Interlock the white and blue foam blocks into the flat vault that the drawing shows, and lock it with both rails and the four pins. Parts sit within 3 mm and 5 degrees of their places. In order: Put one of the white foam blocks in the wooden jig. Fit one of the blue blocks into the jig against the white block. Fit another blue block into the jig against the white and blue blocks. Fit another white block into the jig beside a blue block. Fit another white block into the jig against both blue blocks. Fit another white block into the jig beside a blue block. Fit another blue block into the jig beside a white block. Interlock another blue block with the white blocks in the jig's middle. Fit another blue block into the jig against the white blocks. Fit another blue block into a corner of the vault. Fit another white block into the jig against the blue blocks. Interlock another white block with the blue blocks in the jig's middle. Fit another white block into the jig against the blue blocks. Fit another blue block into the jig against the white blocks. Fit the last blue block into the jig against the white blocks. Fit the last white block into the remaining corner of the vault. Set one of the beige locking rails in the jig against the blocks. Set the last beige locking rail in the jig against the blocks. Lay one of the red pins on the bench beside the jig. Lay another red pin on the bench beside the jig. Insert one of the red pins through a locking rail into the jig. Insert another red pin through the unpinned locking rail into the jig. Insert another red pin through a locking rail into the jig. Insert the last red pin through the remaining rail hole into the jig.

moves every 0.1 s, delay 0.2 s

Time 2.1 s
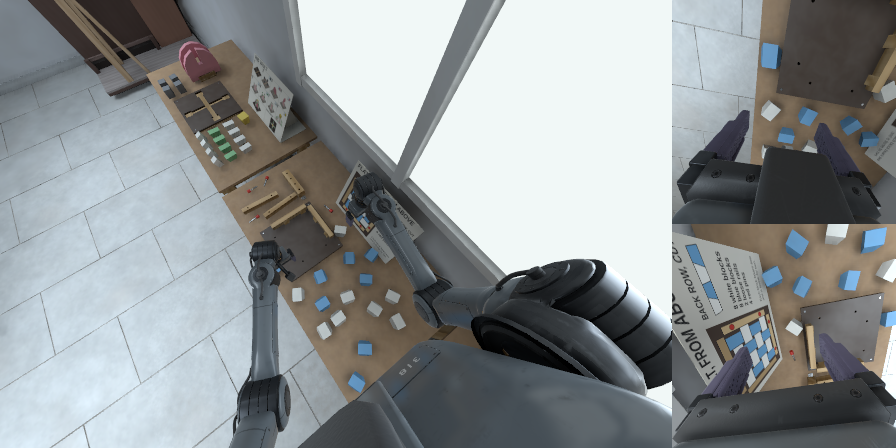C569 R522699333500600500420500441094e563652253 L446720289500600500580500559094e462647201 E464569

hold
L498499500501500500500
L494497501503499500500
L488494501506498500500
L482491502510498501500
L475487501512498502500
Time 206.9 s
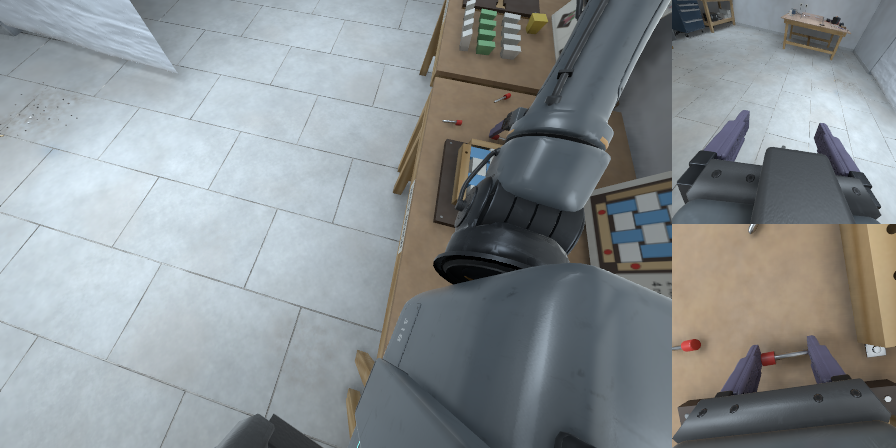C569 R636647391505593537596505474063e585527346 L356571187407535513514502599094e448632176 E438569

R499506500500500500514
R499505500500500500509
hold
hold
hold
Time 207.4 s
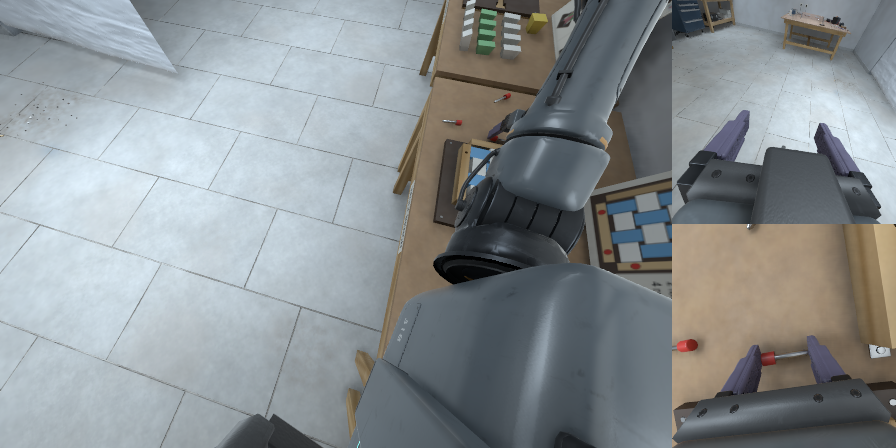C569 R635649391505593537596505474063e586528347 L356571187407535512514502599094e448632176 E438569

hold
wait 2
R500499500
R500492500
R500483500
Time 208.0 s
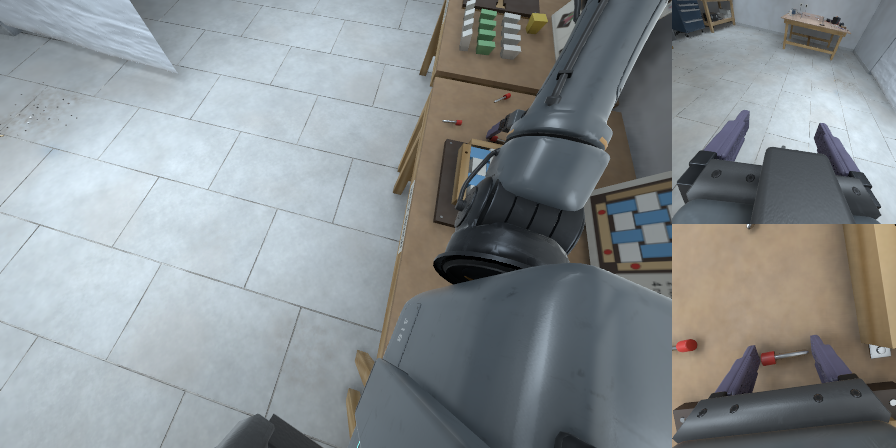C569 R635649391505593537596505474072e586528347 L356571187407535512514502599094e448632176 E438569

R501474500
R501469500500501500460
R503474507501504499500
R506484517502509498500
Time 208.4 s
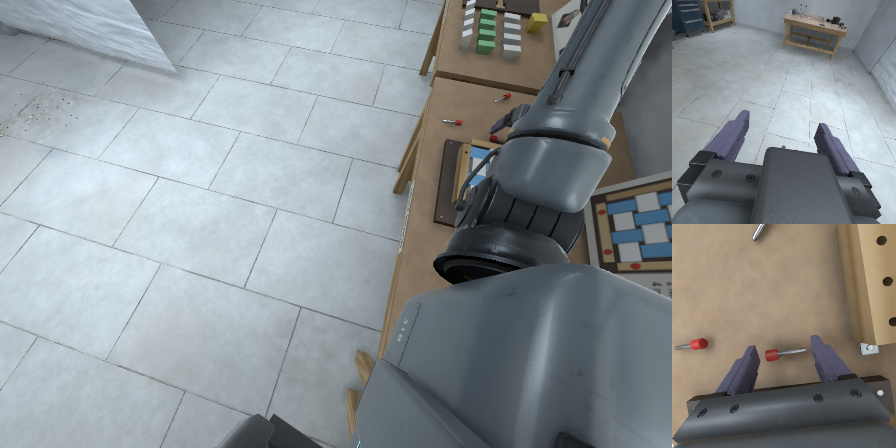C569 R636642391505593538596505474072e584523345 L356571187407535512514502599094e448632176 E438569

R512493531504516496500
R517497543505522493500
R520499551506526492500
R521499555507529491500
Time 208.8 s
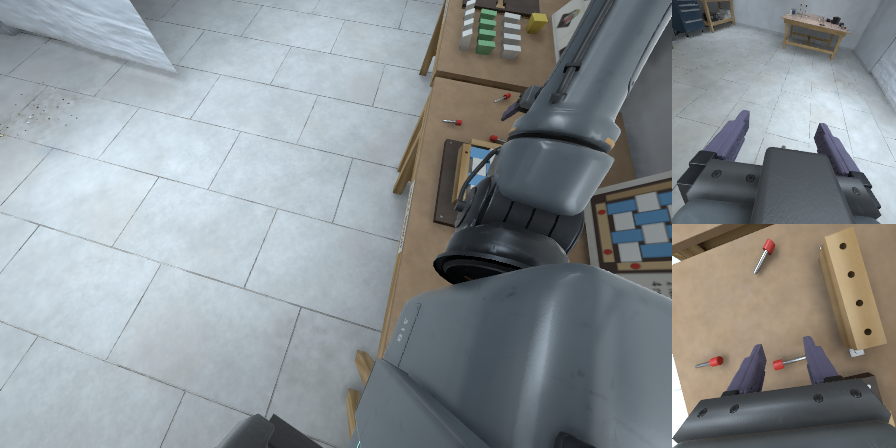C569 R639634398514591539592503461046e581519344 L356571187407535512514502599094e448632176 E438569

R522499557507531490500
R522499556507530490500
R518504548507525492500
R514509538506520494500
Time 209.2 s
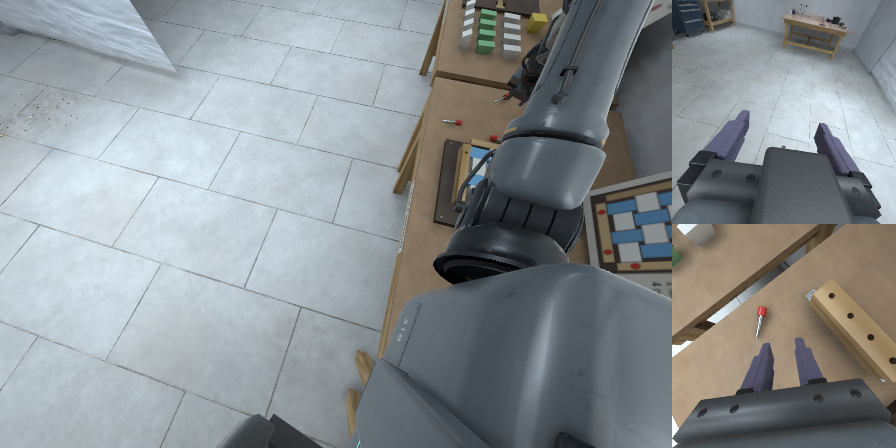C569 R647634422541584536568498427032e580529350 L356571187407535512514502599094e448632176 E438569

R510513523503512496500
R507514510501505498500
R504509504
R502504502
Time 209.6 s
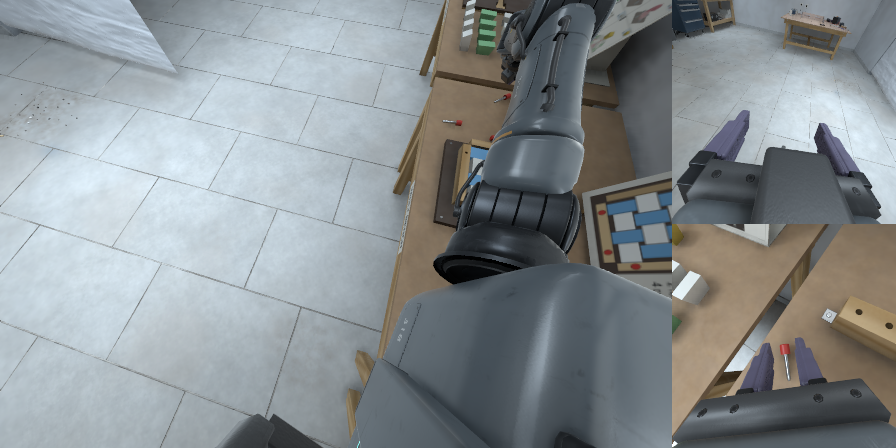C569 R653637439557578527543500410032e582551355 L356571187407535512514502599094e448632175 E438569

hold
hold
hold
R501508501
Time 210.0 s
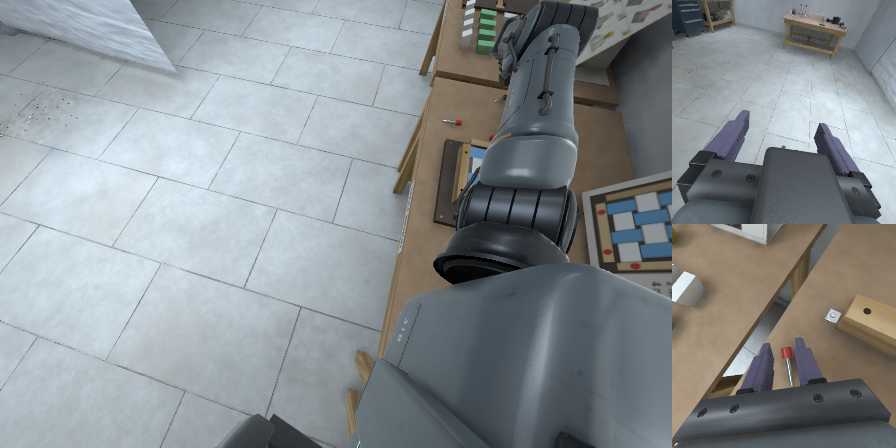C569 R654639440558577527542500409032e583557356 L356571187407535512514502599094e448632176 E438569

R502514502
R503515500
R502512501501500499500
R501510501
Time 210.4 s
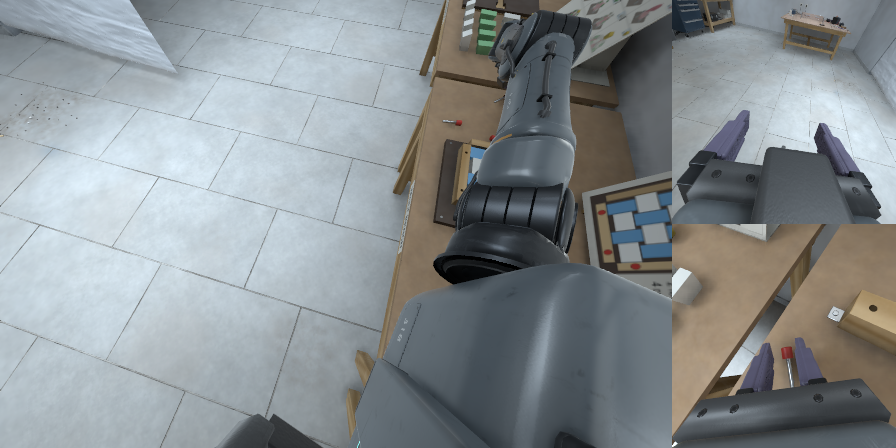C569 R654642440558577527542500409032e584561356 L356571187407535512514502599094e448632176 E438569

R501508501
R501508500500500500468
hold
hold
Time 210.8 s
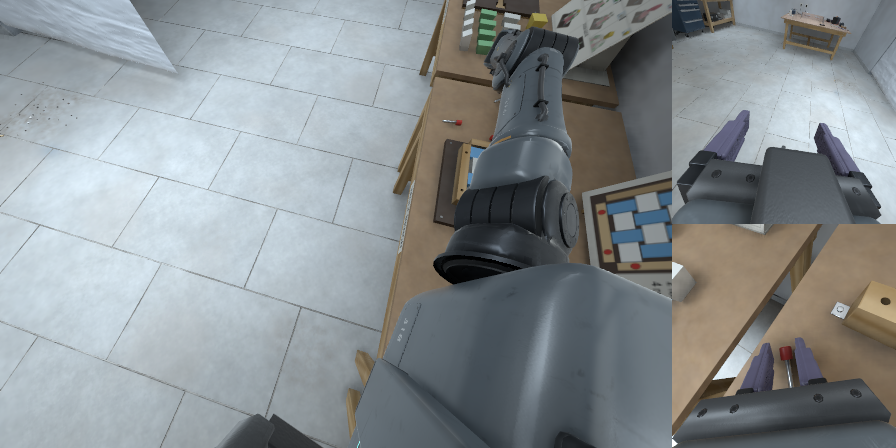C569 R655647441558576528542500409032e584566355 L356571187407535512514502599094e448632176 E438569

hold
hold
hold
hold
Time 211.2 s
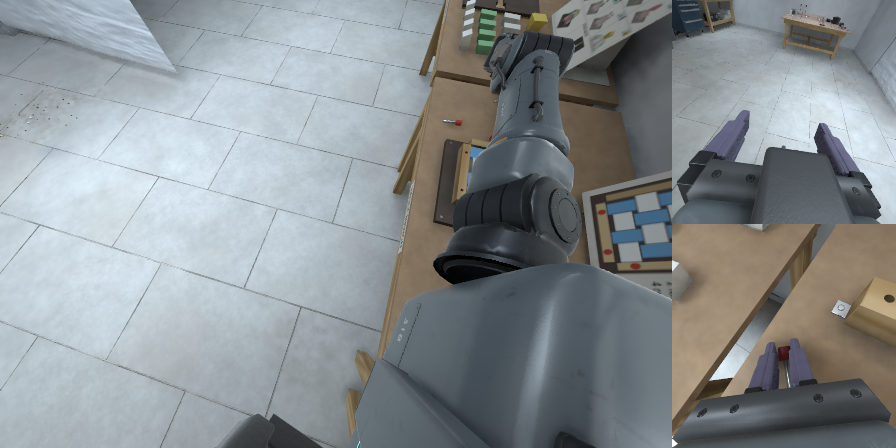C569 R655648440558576528543500409017e584567356 L356571187407535512514502599094e448632176 E438569

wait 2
R498498499
R496497498
R495497497
R495497496499501501500
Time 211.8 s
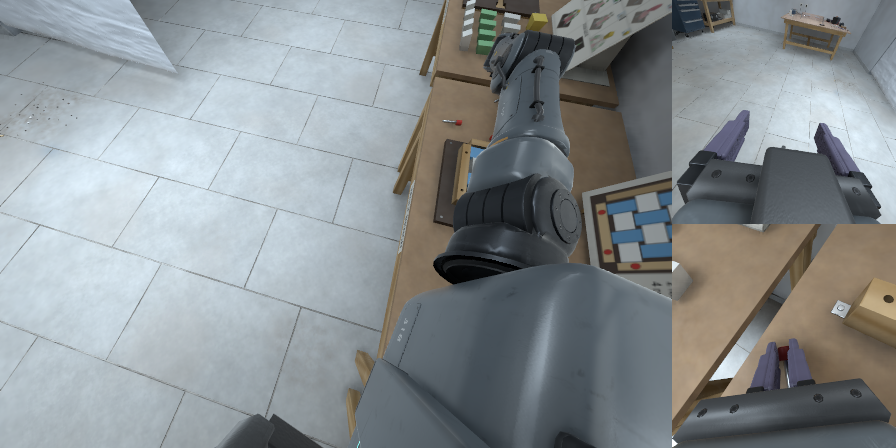C569 R655648440558576528543500409016e584566355 L356571187407535512514502599094e448632176 E438569

R491495493499503501500
R480493484500507500500
R469492475500511500500
R461491467499515500500
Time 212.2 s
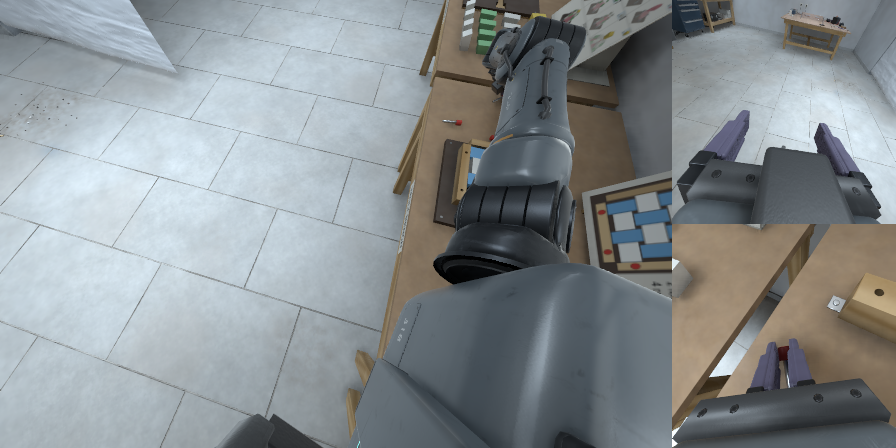C569 R652646438558577526541500409016e583561356 L356571187407535513514502599094e448632176 E438569

R456492463499517500500e479467501
R453494462499518500500e479473500
R452495462499519500500
R452495462499519500500
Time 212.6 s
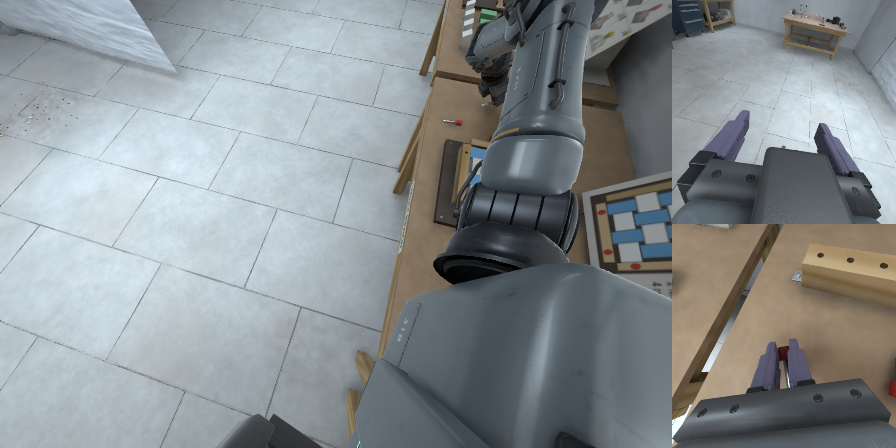C569 R639643427562577516524501403016e576544356 L356571187407535512514502599094e448632176 E438569

R453497463499518500500
R454499465499515500500
R459502469499511500500
R468505476499507500500e494496500
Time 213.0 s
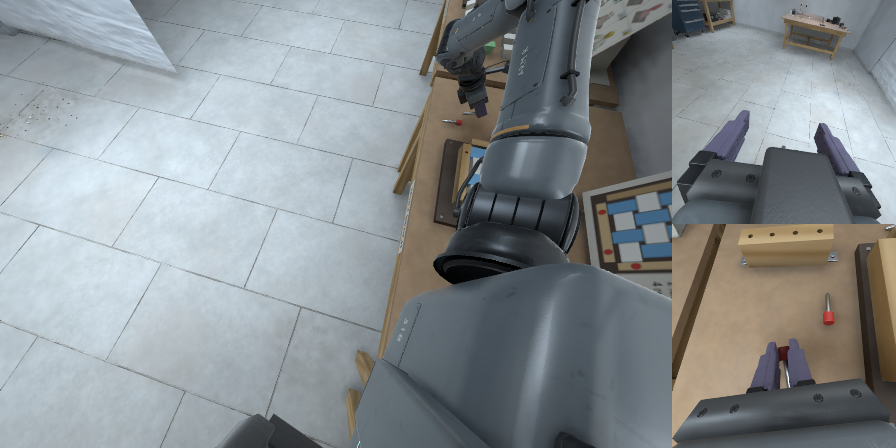C569 R619640410564577499497501400016e570535355 L356571187407535512514502599094e448632176 E438569

R478509484499504501500e495501502
R488513492500502501500
R496513496500501500500
R499508499
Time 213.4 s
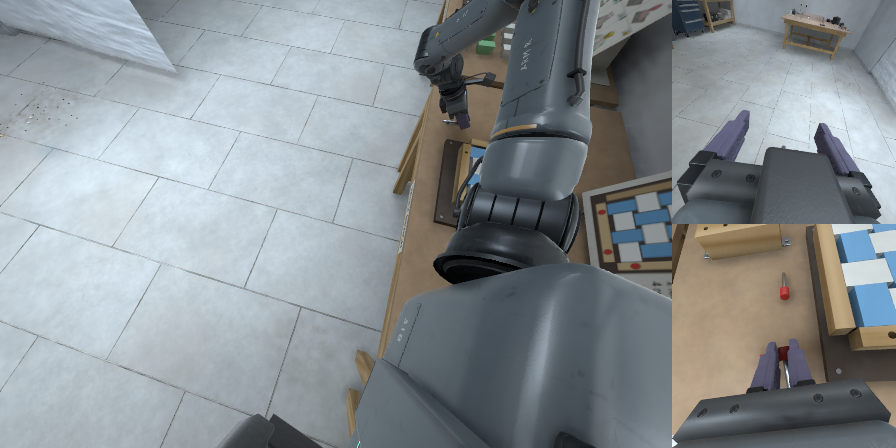C569 R602642397563577489483500401016e568534355 L356571187407535512514502599094e448632176 E438569

R499503500
hold
hold
hold
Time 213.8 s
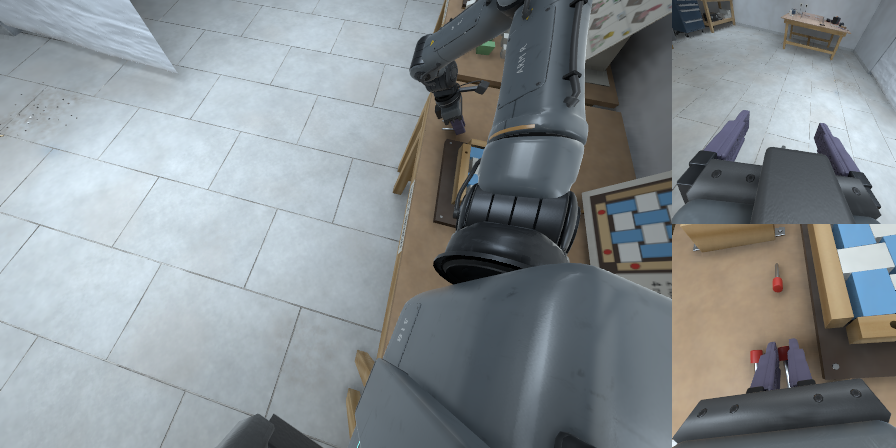C569 R601646396563577488482500402016e568537356 L356571187407535512514502599094e448632176 E438569

R500504500
R500507500500500500515
hold
hold
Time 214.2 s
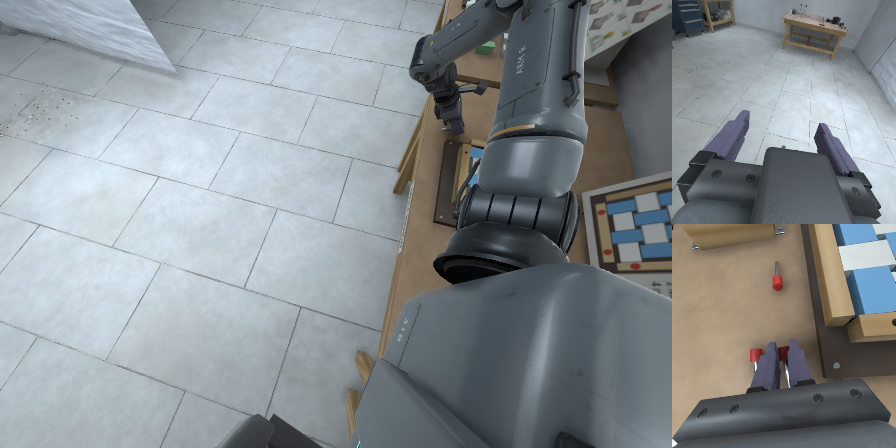C569 R601647396563577488482500402016e568537356 L356571187407535512514502599094e448632176 E438569

hold
hold
hold
hold
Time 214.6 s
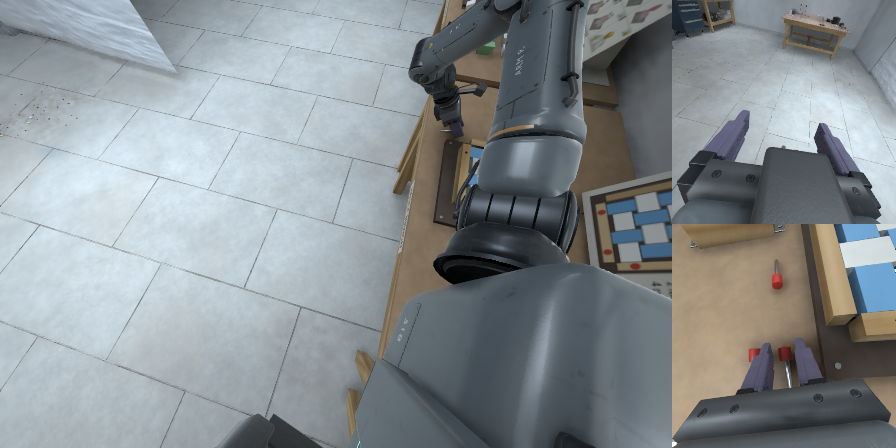C569 R601648396563577488482500402031e568538357 L356571187407535512514502599094e448632176 E438569

hold
R500499500 L500499500
R500496500e500496500 L500496500e500496500
R500491500e500491500 L500491500e500491500
R500487501e500486500 L500486500e501486500
R500483500e500483500 L500483500e501482500
R500479500e500479500 L500479500e500479500
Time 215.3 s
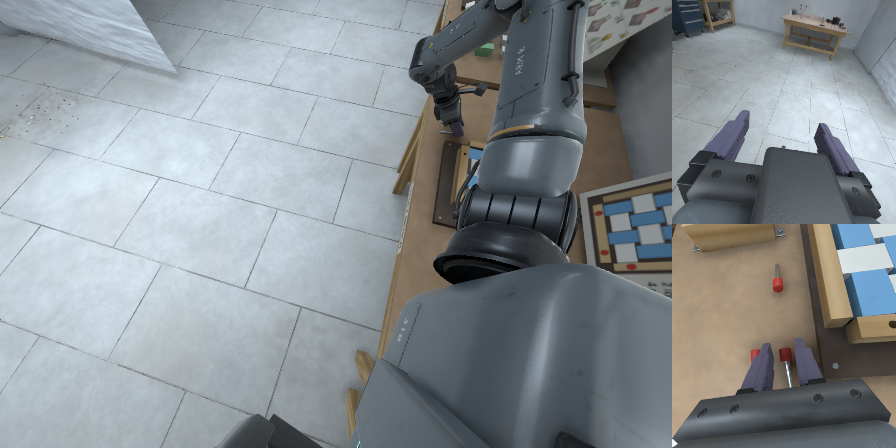C569 R607648395563577487480500402031e573539356 L358572189407535514516502599094e450634177 E438569

R500475500e500476499 L500475500e497477501
R500475500e500475499 L500475500e496477502
R500478500e500478499 L500478500e498479501
R500480500e500480500 L500480500e500480500
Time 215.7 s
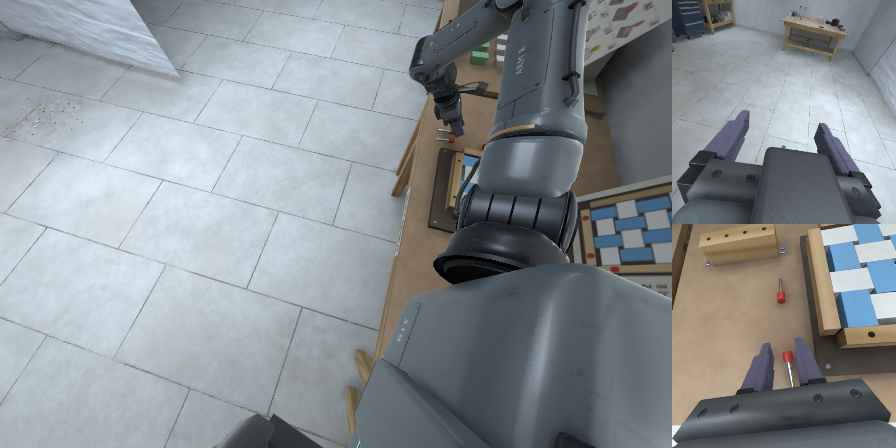C569 R608653391562577486479500402031e573543352 L355576190408535516517502598094e447638176 E438569

R500480500e500480500 L500480500e500480499
R500479500e500479500 L500480500e500480500
R500480500e500480500 L500481500e501480500
R500480500e500479500 L500480500e500479500
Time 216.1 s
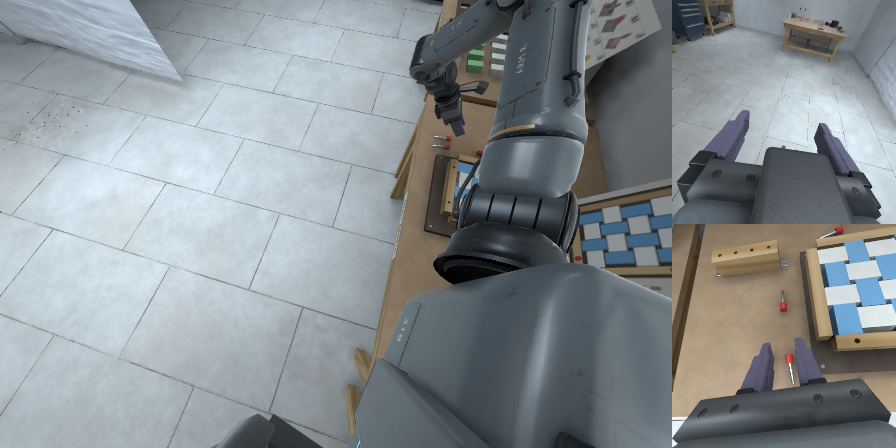C569 R609650394563577487480500402031e575540354 L360573189407535514516502599094e451635176 E438569

R500479500e500479500 L500479500e499479500
R500479500e500479500 L500479500e500480500
R500481500e500481500 L500481500e501480499
R500480500e500480500 L500480500e500480500
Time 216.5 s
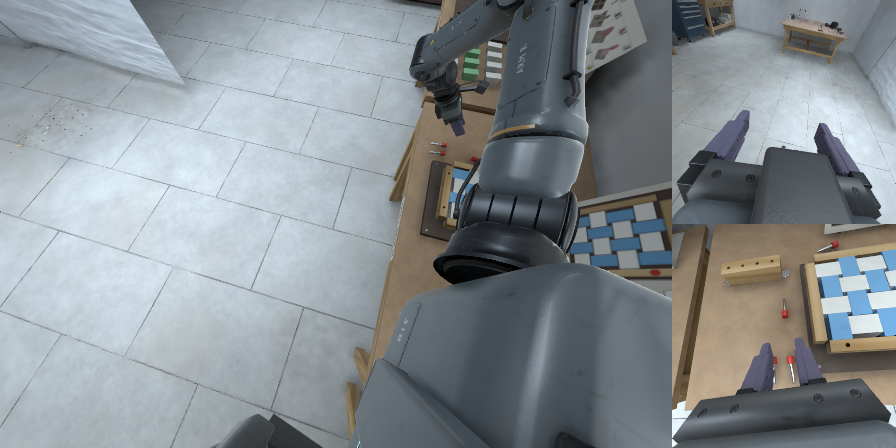C568 R602649396563577488482500402031e569541356 L356573188407535513514502599094e447636177 E438569

R500480500e500480500 L500480500e500480500
R500480500e500480500 L500480500e500480500
R500480500e500480500 L500480500e500480500
R500479500e500479500 L500479500e500480500
